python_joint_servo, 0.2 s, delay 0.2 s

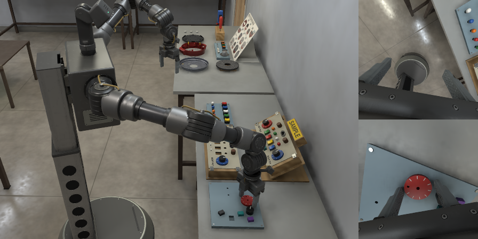R joints 90 45 -125 56 -59 19 -90, 575 -540 29, 0 0 -100, 28 -96 0, 66. L joints 130 36 -127 115 -66 23 12, 481 283 268, 0 0 -100, 47 -88 0, 110. Torso joints 745. Camera 1 -1415 1069, 25 80 -54, 95 -30 0
right.servo_j([1.569, 0.782, -2.184, 0.979, -1.037, 0.328, -1.562])
right.gripper.move(0.066)
left.servo_j([2.266, 0.620, -2.220, 2.011, -1.152, 0.410, 0.213])
left.gripper.move(0.110)
torso.move(0.745)

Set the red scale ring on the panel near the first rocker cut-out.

right.servo_j([1.567, 0.778, -2.185, 0.974, -1.036, 0.330, -1.562])
right.gripper.move(0.053)
